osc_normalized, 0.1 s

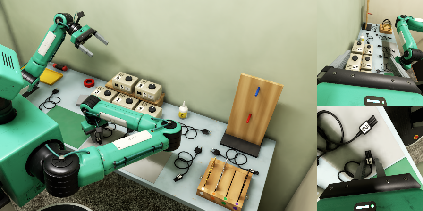R 389 5 13, 1 -1 -100, -96 27 -1, 27. L 608 194 328, 21 -86 -46, -98 -22 -2, 110. Base. Camera -150 -793 1069, 58 46 -67, 64 -77 2

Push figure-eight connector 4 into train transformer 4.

[0.000, 0.000, 0.000, 0.000, 0.000, 0.000, 1.00, 0.000, 0.000, 0.000, 0.000, 0.000, 0.000, -1.00, 0.000, 0.000, 0.000]
